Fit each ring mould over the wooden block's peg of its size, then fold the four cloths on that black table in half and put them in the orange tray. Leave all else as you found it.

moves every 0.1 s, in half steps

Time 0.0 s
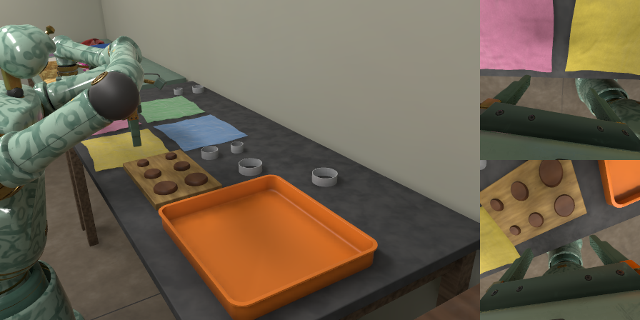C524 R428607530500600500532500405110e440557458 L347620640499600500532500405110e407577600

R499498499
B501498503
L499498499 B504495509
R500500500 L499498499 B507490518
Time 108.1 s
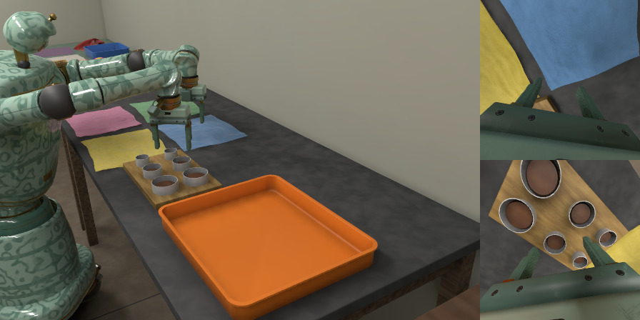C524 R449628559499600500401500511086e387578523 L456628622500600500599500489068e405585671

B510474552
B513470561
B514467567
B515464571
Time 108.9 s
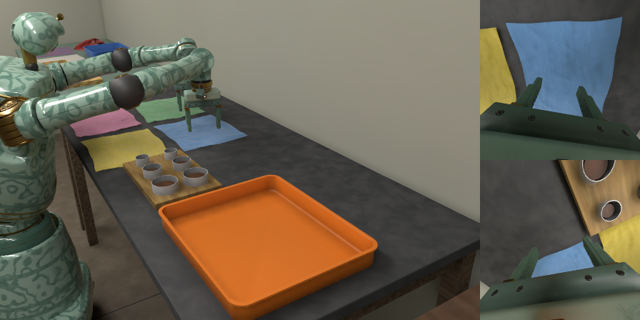C524 R469628600499600500404499471086e426578542 L450628660500600500596500529068e383585685

B514467565
B512471556
B510476548
B507482536
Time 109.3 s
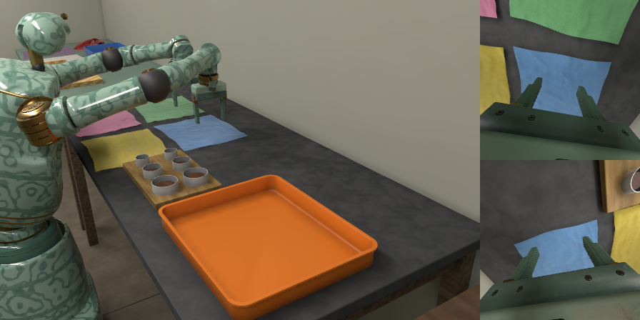C524 R472628620499600499411499454086e440578555 L443628675500600500589500546068e373586689

B505488525
B502494513
hold
hold
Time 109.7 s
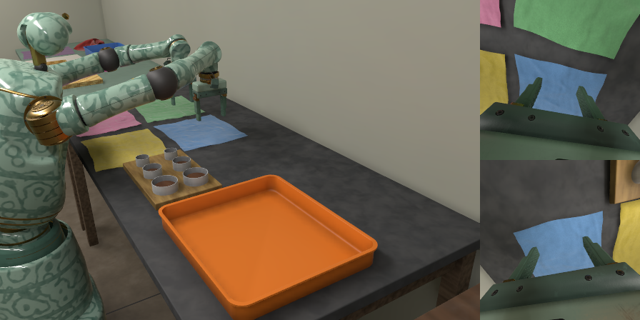C524 R472628626500600499413499450086e443578559 L441628680500600500586500550068e370585689

hold
hold
R499504499500500500465 L500504500500500500482
R500510497 L500508500
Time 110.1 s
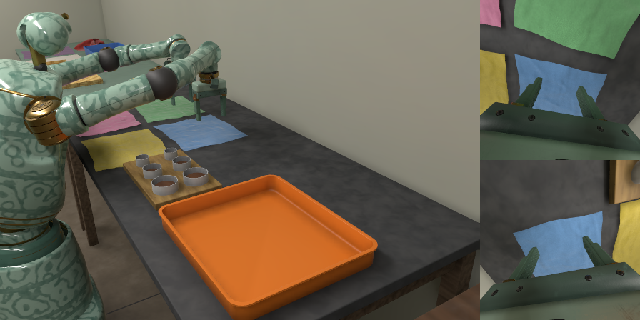C524 R472628626500600500413499450086e443578559 L441628680500600500587500550068e370586689

R503520497 L500516500
R503526495 L501522501
R505532493 L503528500
R505534493 L503530500
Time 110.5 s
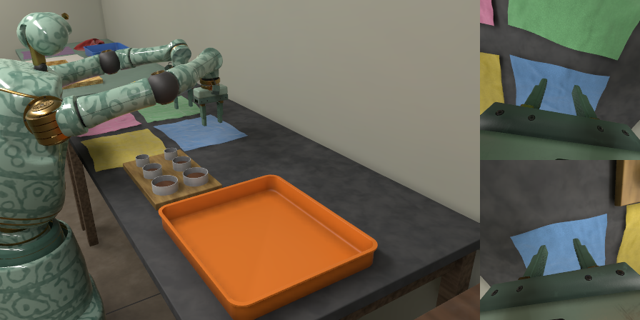C524 R473634625500600499414499450051e444581558 L441634680500600500587500550050e370589689

R503536495 L503530500
R503534497501500499500 L501528501
R500530497 L500528500
R500528497 L500526500
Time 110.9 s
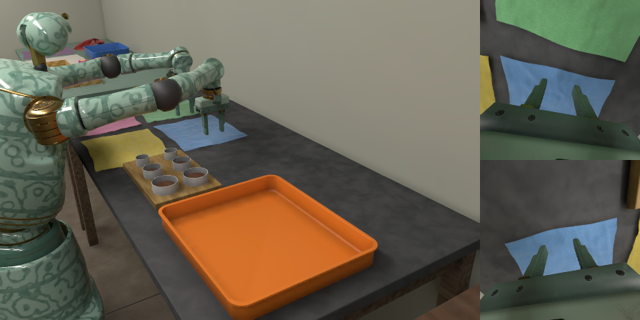C524 R474642624500600500413500450051e446586557 L442641680500600500587500550050e370593689

R500526497 L500524500
R501522499 L499522499
R500518500500502500500 L497520500
R499516499 L497516500
